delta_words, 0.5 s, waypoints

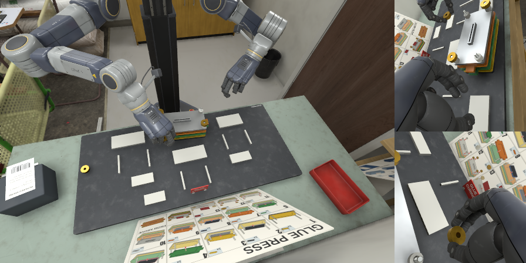R -85 531 310, 0 100 -1, 79 -1 -61, 19, tips 14 29 124, 23 64 125, 6 63 125, -10 43 56, -22 42 51. L 155 495 507, 0 100 0, 71 1 70, 31, tips 15 -24 124, 24 -70 125, 7 -70 125, -10 -40 66, -21 -39 60. Base. Camera 654, 4 84 54, 100 -5 0

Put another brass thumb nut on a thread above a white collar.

R right 100 up 15 away 104 ccw 17 close 14t502518495i499491497m500491496r500500500l500500500 L right 0 close 1t500500500i500500500m500500500r500500500l500500500 B500500500
